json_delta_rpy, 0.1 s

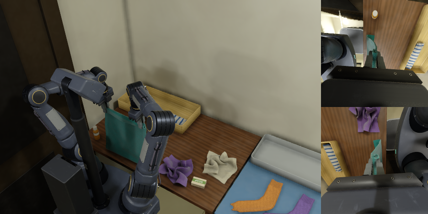R 319 -4 279, 5 -1 -100, -100 0 -5, 10. L 319 233 279, 4 0 -100, 100 0 4, 10. Base. Camera -607 -828 1376, 62 47 -63, 57 -82 -5

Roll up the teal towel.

{"right": {"position": {"x": 10.6, "y": 0.0, "z": -9.9}, "rotation": {"roll": 0.0, "pitch": -0.9, "yaw": 0.0}, "grip": 0.04}, "left": {"position": {"x": 11.2, "y": 0.0, "z": -9.2}, "rotation": {"roll": -0.1, "pitch": -1.1, "yaw": 0.0}, "grip": 0.05}}
